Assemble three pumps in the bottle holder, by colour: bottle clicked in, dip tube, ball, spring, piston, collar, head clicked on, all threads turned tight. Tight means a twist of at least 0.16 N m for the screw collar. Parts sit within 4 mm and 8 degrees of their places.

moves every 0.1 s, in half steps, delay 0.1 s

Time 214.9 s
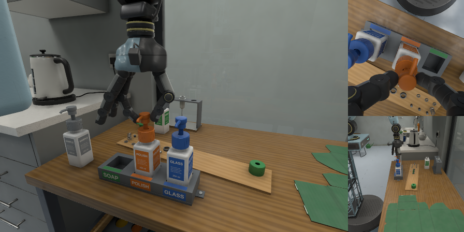C519 R483536354500600500400500502025t500476674i530601674m500525679r470595676e467357320

R500460546t500485501i500517488m500512499r500517490
R504488588500498500500t500489501i500514490m500509500r500516490
R506514618498496500500t500494501i500510492m500504501r500513491e494538561
R504522623500496500500i500506495r500510492e495548569
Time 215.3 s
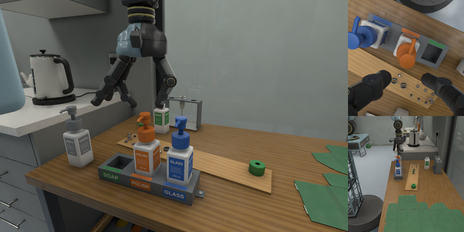C519 R483529366500600500400500501050t500463675i530619662m500536678r470615664e464357321

R504524619502496500500i500504496r500507494e498552571
R506524620502496500500i500502498e499552569
R506526622502494500500i500502498e501556566
R504526623i500505496e501560564
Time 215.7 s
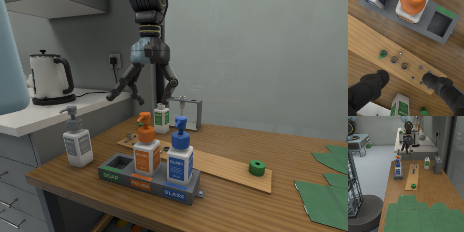C519 R484534388500600499400500499052t500461676i530621660m500537678r470623658e463365332

R504524621502496500500e502562562
R506524620502496500500i500502498e502566560
R506524620502496502500e502570560
R504524619502496502500e502572558
